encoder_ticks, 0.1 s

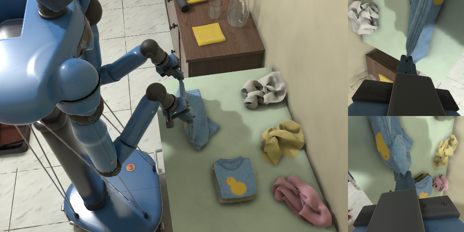R joints -38 -5 136 -19 -104 -62, 409 -51 963, 52 0 -85, 85 0 52, 4. L joints -10 -15 145 -6 -99 -82, 405 181 963, 52 1 -85, -85 0 -52, 3. Torso joints 675. Base. Camera 297 -898 2172, 4 58 -81, 99 -13 -5
1619,1987,3595,1829,865,1347,4,1934,1881,3693,1982,924,1114,3,675,0,0,2048

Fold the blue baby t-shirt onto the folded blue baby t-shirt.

1591,1940,3588,1832,890,1389,1,1927,1824,3683,1983,964,1127,2,675,0,0,2048
